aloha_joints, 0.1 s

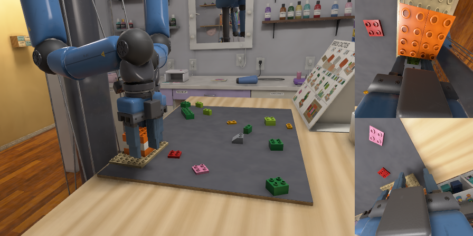R joints -6 -2 102 0 -100 2, 410 -180 75, 0 0 -100, 7 -100 0, 49. L joints -51 -1 94 1 -93 -20, 291 -57 35, 0 -1 -100, -94 -34 0, 43. Torso joints 832. Base. Camera 867 -552 321, -66 70 -29, 74 67 -5
[-0.882, -0.015, 1.635, 0.012, -1.619, -0.343, 0.46, -0.104, -0.033, 1.776, 0.000, -1.750, 0.035, 0.53, 0.832, 0.000, 0.000, 0.000]

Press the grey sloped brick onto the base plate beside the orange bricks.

[-0.881, -0.016, 1.661, 0.012, -1.644, -0.343, 0.46, -0.125, -0.023, 1.762, 0.000, -1.745, 0.057, 0.53, 0.832, 0.000, 0.000, 0.000]
